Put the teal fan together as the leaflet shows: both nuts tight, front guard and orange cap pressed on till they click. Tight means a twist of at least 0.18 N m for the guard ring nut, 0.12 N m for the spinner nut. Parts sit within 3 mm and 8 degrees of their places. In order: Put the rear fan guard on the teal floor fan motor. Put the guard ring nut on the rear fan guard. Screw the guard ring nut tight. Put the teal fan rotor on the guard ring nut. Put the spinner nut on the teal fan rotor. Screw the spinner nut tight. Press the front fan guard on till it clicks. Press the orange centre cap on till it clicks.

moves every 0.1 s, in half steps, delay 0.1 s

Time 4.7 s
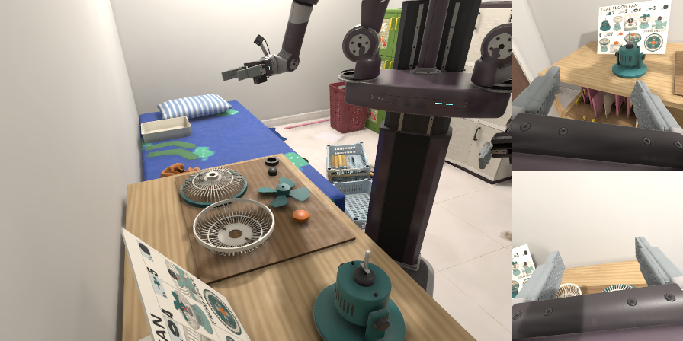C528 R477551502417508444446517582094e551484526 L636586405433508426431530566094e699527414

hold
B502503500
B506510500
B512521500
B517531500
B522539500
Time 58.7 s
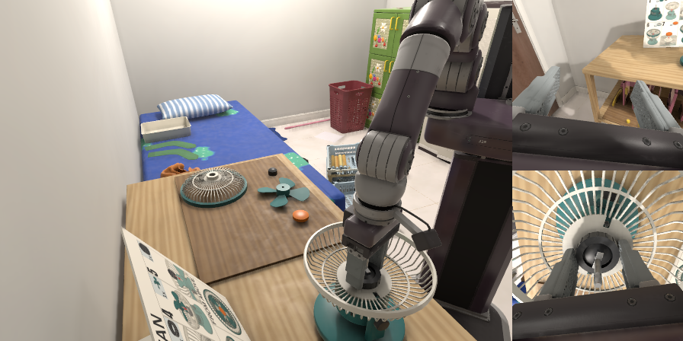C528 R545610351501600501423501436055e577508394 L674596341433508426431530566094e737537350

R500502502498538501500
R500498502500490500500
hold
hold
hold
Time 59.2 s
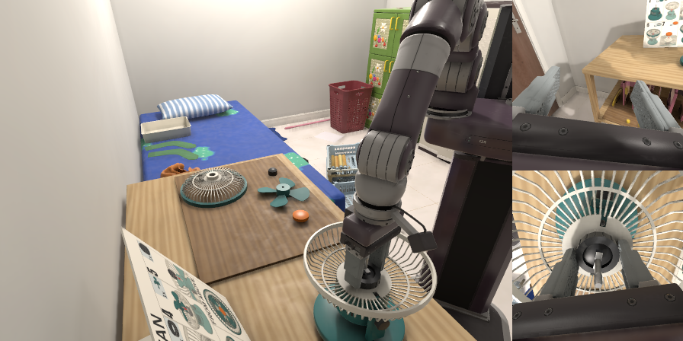C528 R545610351500600500419500441054e577508394 L673596341433508426431530566094e736537350

hold
R500500502500506500500
R500502502500512498500
hold
R501502502500504500500
hold
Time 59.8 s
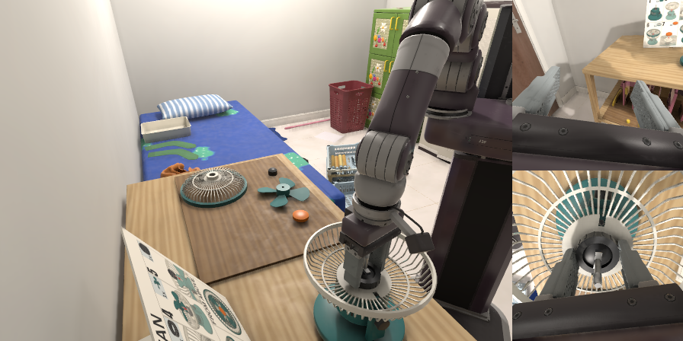C528 R545610351501600500417501445053e576509394 L674596341433508426431530566094e737537350

hold
R501502502500504500500
R501502502500508500500
hold
hold
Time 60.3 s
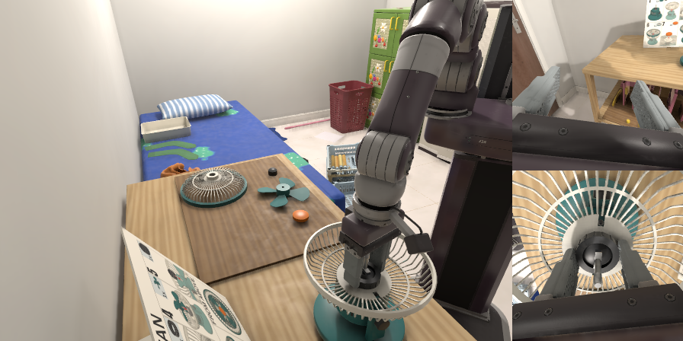C528 R545610351501600501415501447053e577509394 L674596341433508426431530566094e736537350

R501502502500506500500
R501502502500508500500
hold
R501502502500504500500
hold
hold
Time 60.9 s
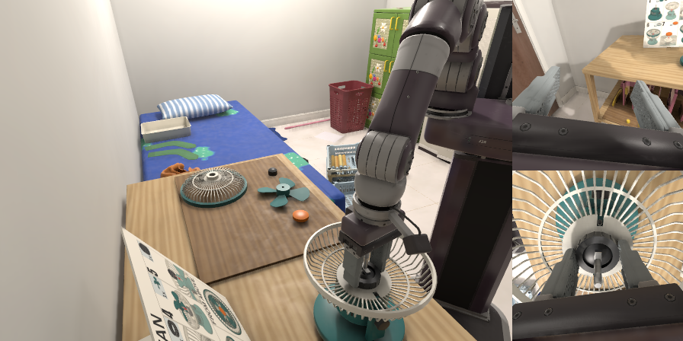C528 R545610351501600501414501450053e577509394 L674596341433508426431530566094e737537350

R501502502500502500513
hold
hold
R500500502
R500484502
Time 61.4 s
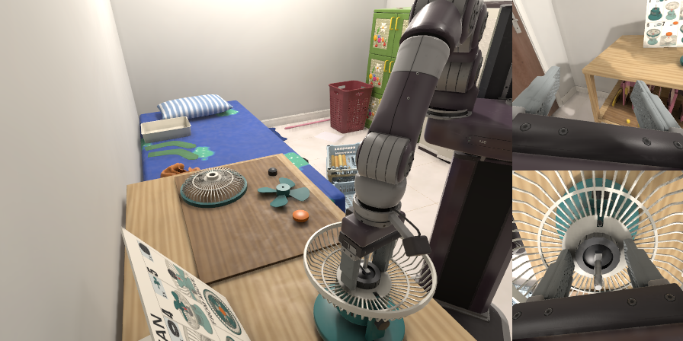C528 R545611351501600501413501450066e577509394 L674596341433508426431530566094e737537350

R501458502
R501434504
R500420508498502500500
R491430529491508494492
R479458563482516488500
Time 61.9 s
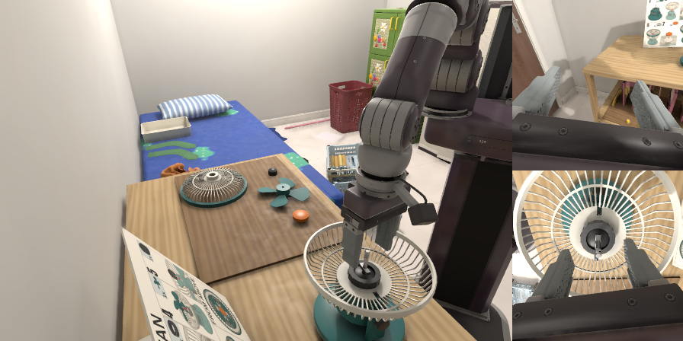C528 R545596352501600499413500451066e579501398 L674596341433508426431530566094e737537350

R469486587473522485500
R466502599468526486500
R470508602470528489500
R474510601469528491500
R477512599470530495500
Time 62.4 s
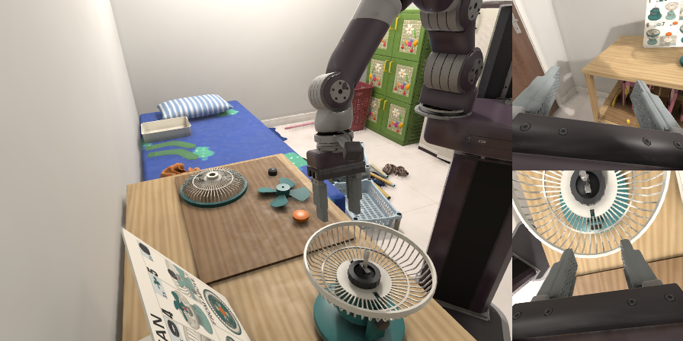C528 R536594378509594468403500475058e572490422 L673596341433508426431530566094e736537350

R480514602471532499500
R483516605473534502500
R486518604474536504500
R486520604476536505500
R488522604478538505500
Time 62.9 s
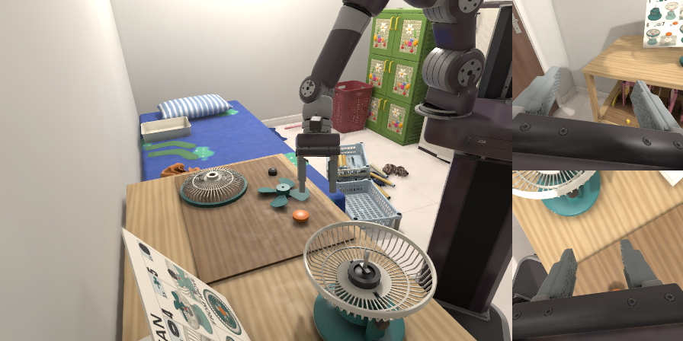C528 R531599403494584446400496505058e571491440 L673595341433508426431530566094e736536350

R492524605482542508500
R496524604486544507500
R498526606488546505500
R498530606488548505500
R501534607493550504500
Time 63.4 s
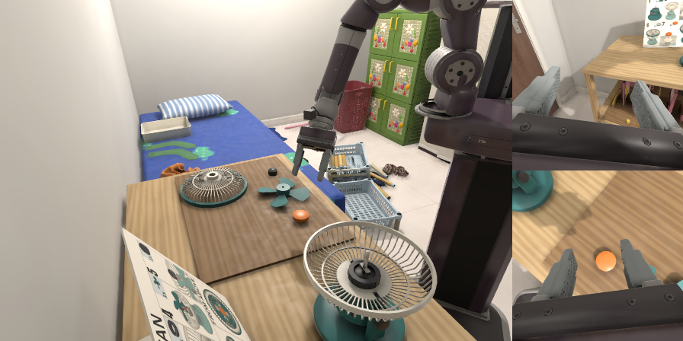C528 R529606435462572442414495550058e575500463 L674595341433508426431530566094e736536350

R503534608496552501500
R507536609497552497500
R510540607497552495500
R509538593499548494500
R508530570502536492500
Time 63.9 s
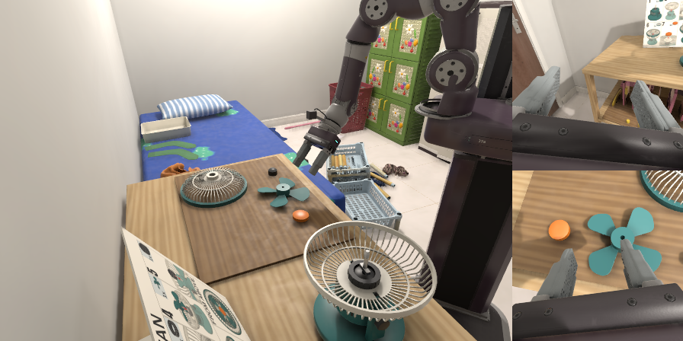C528 R531616462441571461443499582058e580507475 L674595341433508426431530566094e736536350

R507518541501522494500
R500506516
hold
hold
hold
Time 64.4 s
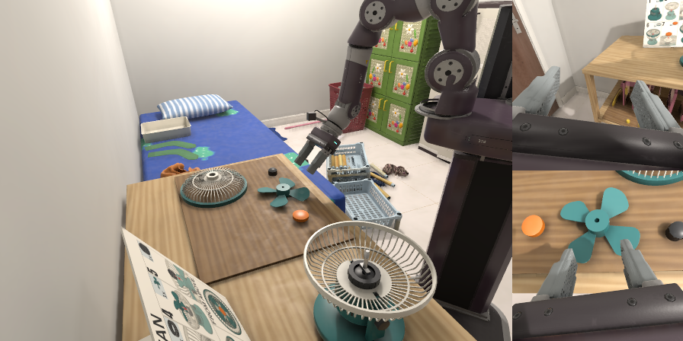C528 R532619470439573469455500589058e581509478 L674595341433508426431530566094e736536350

hold
R500500498
R499500496
hold
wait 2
R480506491
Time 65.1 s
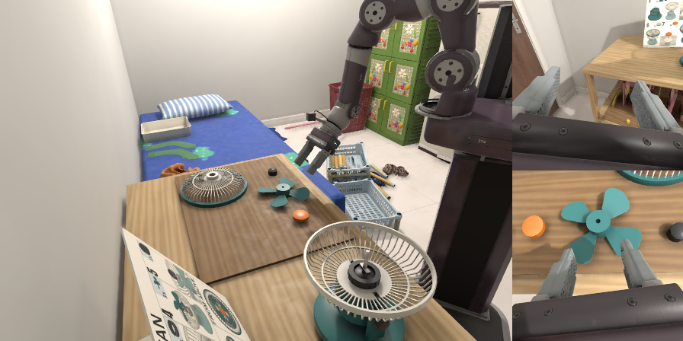C528 R532619469439573469455500589058e581509478 L674595341433508426431530566094e736537350

R456514479500498498500
R437520471500496498500
R431524469500494500500
R440532474
R455538481500498502500
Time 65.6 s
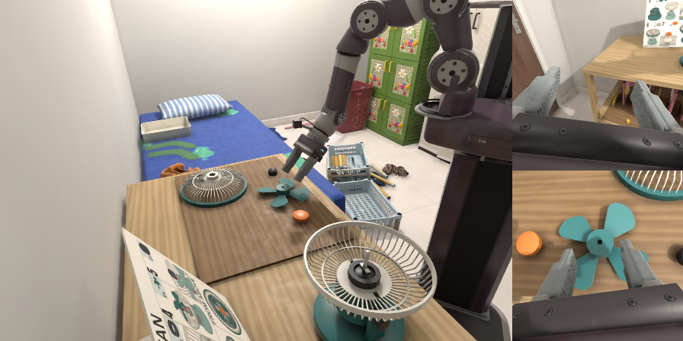C528 R518625463441574467452500588058e571517473 L673595341433508426431530566094e736536350

R476540488
R489538495
R496524499500500500500
hold
hold
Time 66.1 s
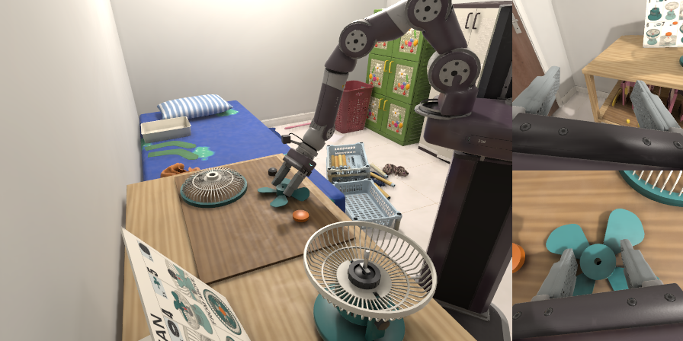C528 R513634461441574466451501587058e567525473 L673595341433508426431530566094e736536350

R502498499500500500460
R502498499500500500460
R500498500500500500460
R500498500500500500490
R500498500500500500490
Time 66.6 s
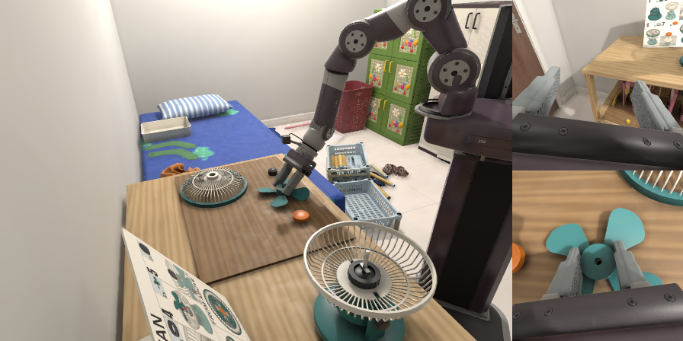C528 R513634461441574466451501587043e567525473 L673595341433508426431530566094e736537350

R502498500500500500490
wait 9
R502474500
R500444498
R499418496500502500500
R497400493500504500500
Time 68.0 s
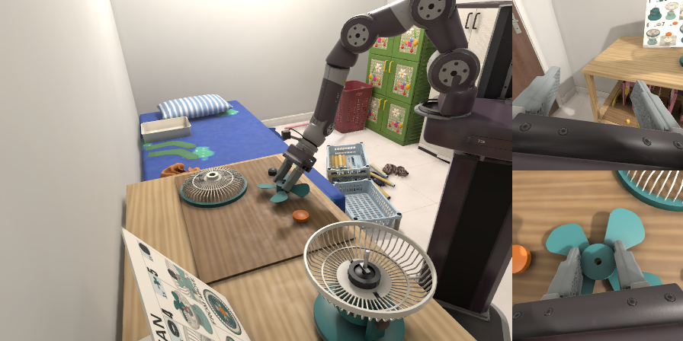C528 R513628461441574467451501587043e568519472 L673595341433508426431530566094e736537350

R496392489
R495390486500502500500
R492390482500504500500
R487390476500504500500
R485394468498504500500
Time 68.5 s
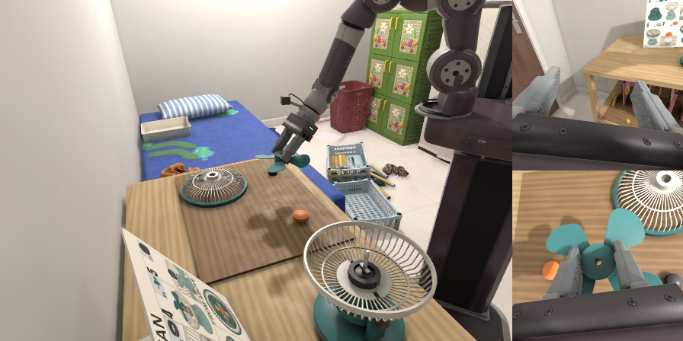C528 R511597457439574470455500590043e580491463 L674595341433508426431530566094e736537350

R482398461498504500500
R477406447500504500500
R474414434500504500500
R471426421
R472440411498502500500
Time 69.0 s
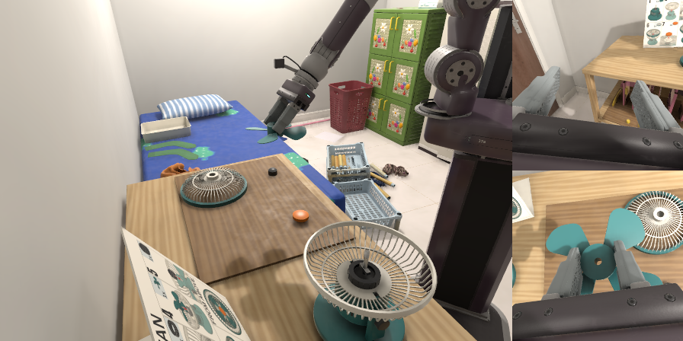C528 R506572443439574473459500591043e588476453 L674595341433508426431530566094e736537350

R473456403498504501500
R477472396500504502500
R486486392500504502500
R493498391498504501500
R505508392498504500500
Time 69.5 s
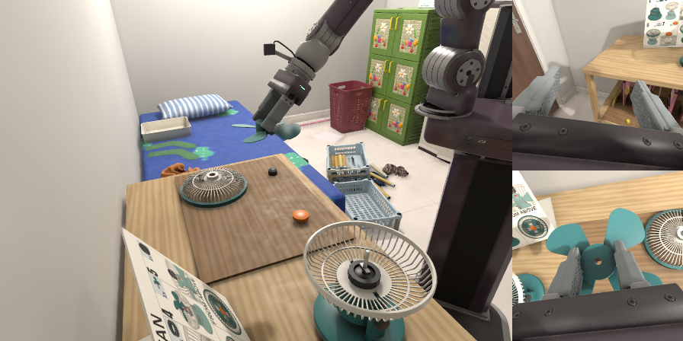C528 R500564419438574475463499593043e587474444 L673595341433508426431530566094e736537350

R515516395498504500500
R524522397498504501500
R536528402
R548530409500504500500
R559532413
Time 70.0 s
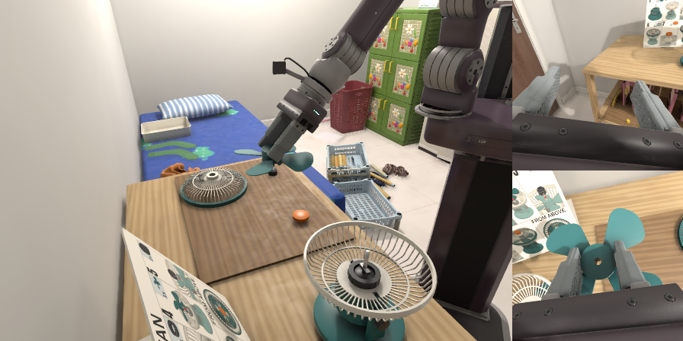C528 R505569390436574478467500594043e588483431 L673596341433508426431530566094e736536350

R568532420498504500500
R574534429498504500500
R581534435498504500500
R586532442
R590530449499502498500
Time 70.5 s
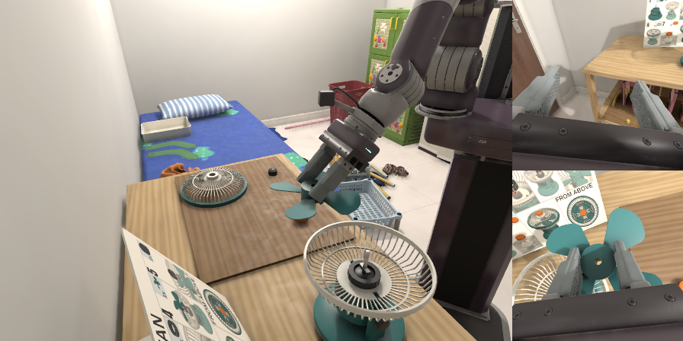C528 R526579367435574481472500596043e597492420 L674596341433508426431530566094e736537350

R594530457499504498500
R596530459500504498500
R592528460500504498500
R568522471
R545514482
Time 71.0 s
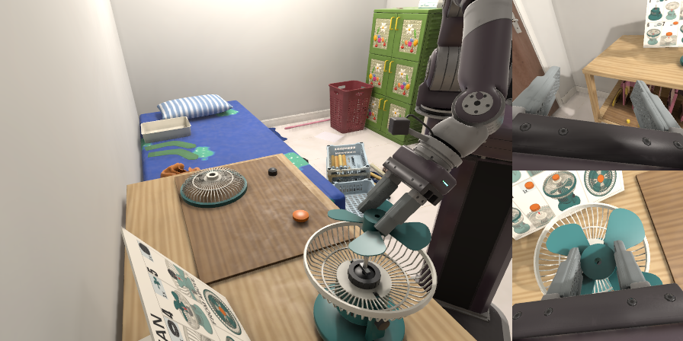C528 R551587355435574484475500597043e606496412 L674596341433508426431530566094e736537350

R522506493
hold
hold
hold
hold
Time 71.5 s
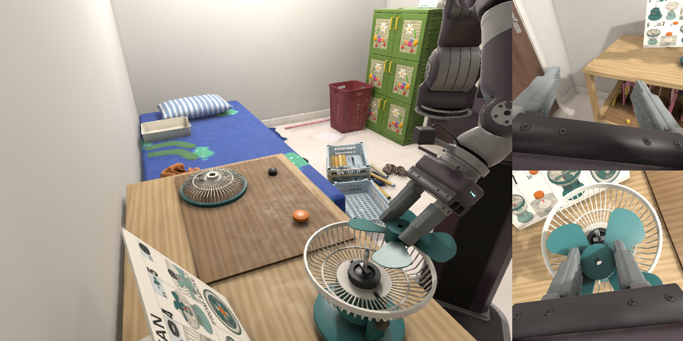C528 R555589354435574484475500597043e607497411 L674596341433508426431530566094e736537350

hold
hold
R499498504
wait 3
R480500497
R463500493500502502500
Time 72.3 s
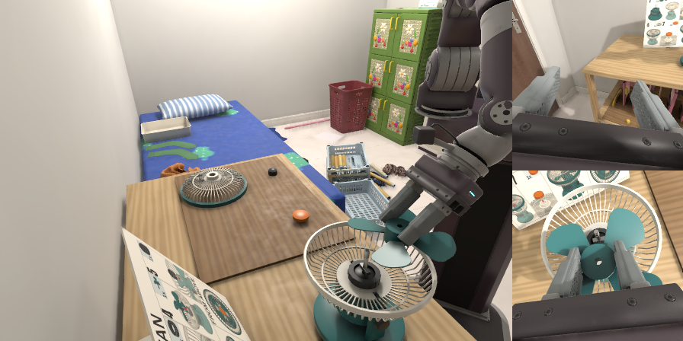C528 R555588354435574484475500597043e607497411 L674596341433508426431530566094e736537350

R452502493
R451500490
R459504492
R470508495
R484510498
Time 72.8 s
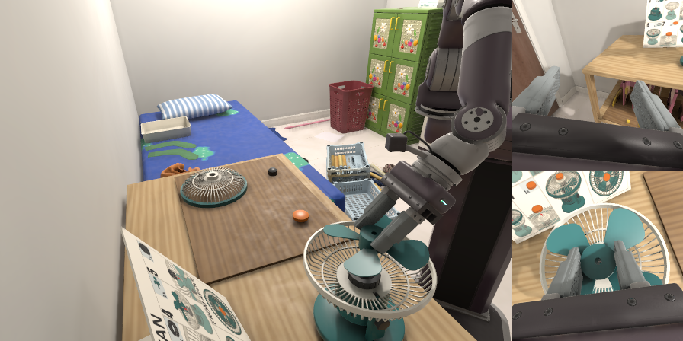C528 R543590351435574484476500597043e601500408 L674596341433508426431530566094e736536350

R496512501
R500514502
R501516502
R501518504
R500520502
